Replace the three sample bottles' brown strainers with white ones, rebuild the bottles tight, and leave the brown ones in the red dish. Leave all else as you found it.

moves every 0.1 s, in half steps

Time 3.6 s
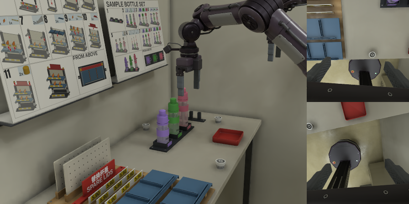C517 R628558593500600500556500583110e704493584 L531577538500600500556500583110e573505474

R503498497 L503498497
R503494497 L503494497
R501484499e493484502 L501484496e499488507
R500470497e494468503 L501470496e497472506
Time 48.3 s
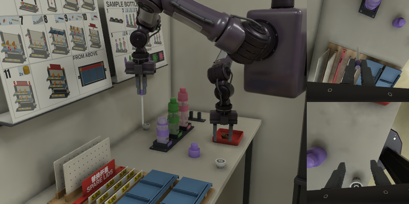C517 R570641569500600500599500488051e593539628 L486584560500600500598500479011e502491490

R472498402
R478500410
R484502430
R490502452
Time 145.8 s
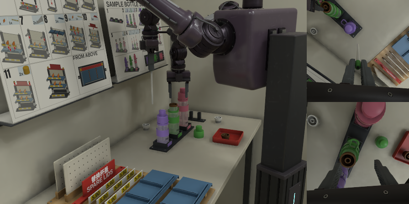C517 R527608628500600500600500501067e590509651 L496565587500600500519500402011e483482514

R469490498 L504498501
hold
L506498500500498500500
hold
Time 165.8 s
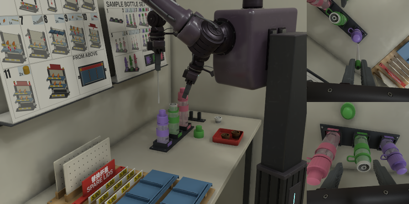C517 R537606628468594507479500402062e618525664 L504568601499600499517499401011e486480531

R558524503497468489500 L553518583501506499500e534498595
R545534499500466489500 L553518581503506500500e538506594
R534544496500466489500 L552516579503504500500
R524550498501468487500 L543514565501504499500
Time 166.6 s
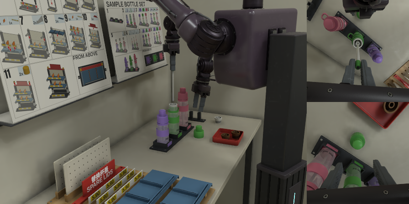C517 R551625629484599495530500405062e623532664 L521574628499600499511499401011e498482558

R506544497504468490500
R507542498507466490500
R506542500507466490500
R506540500505468491500
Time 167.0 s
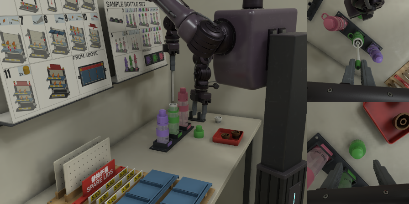C517 R552635629493600496553501415062e616535663 L520574627500600500511500401011e498482558

R504538498505470491500
R504530498507474493500
R501522499505480494500
R501510499503490497500
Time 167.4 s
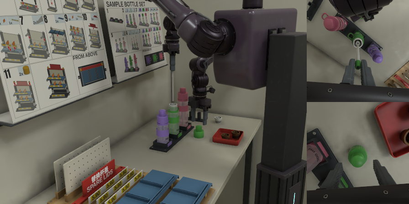C517 R553642629499600500569500427062e609537661 L520574627500600500511500401011e498482558

R501502499
hold
hold
hold
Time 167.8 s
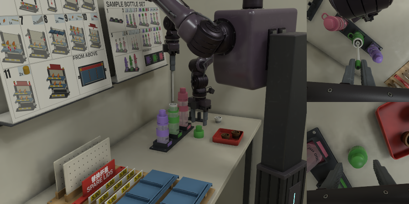C517 R553643629500600500570500428062e609537661 L520574627500600500511500401011e498482558

hold
R500498497
R498498496
hold
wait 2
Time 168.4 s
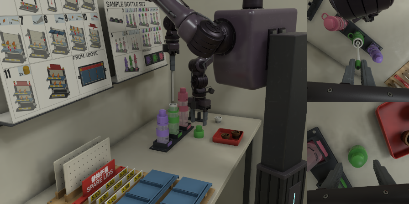C517 R553643629500600500569500428062e609537661 L520574627500600500511500401011e498482558

R501522499 L500502497
R501544499 L501508499
R500556497 L501512499
R499558499 L500514497
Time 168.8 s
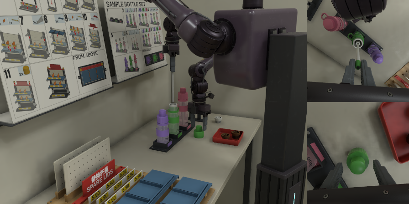C517 R553649629500600500570500428062e607542660 L521575627500600500511500401011e498483558

R501548499 L501516496
R503532497 L501516496
R501516499 L501520496
L503528497
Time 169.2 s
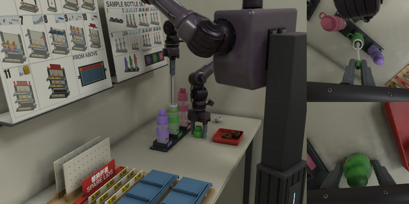C517 R553659629500600500570500428062e606546658 L520579627500600500511500401011e497485559

L501542499
R500498497 L500554497e496524521
L500562497e498528523
L500566497
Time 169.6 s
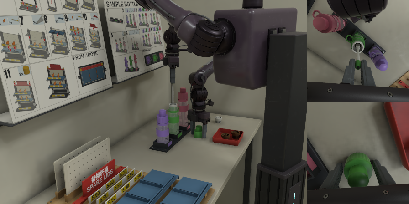C517 R552659629500600500569500428062e606546658 L520591627500600500511500401011e496490563

L500570497
L500570497
R501498499 L501568496
L501564496
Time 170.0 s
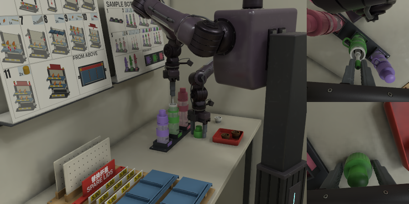C517 R553659629500600500569500428062e606546658 L520607627500600500511500401011e494499568

L500550497
L500532497e506516514
L501516496e507506510
Le503506506
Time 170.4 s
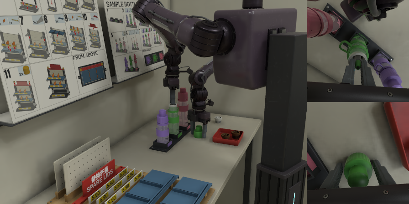C517 R553659629500600500569500428062e606546658 L520615627500600500511500401011e494503570

hold
hold
hold
hold
L500498500
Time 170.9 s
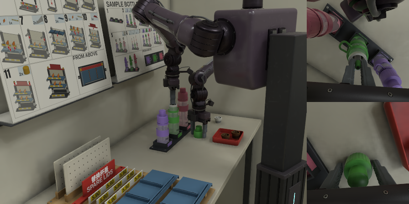C517 R553659629500600500569500428062e606546658 L520615627500600500511500401011e494503570

L500496500
hold
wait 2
R501498499500500500460 L501500499500500500517
R501498499500500500460
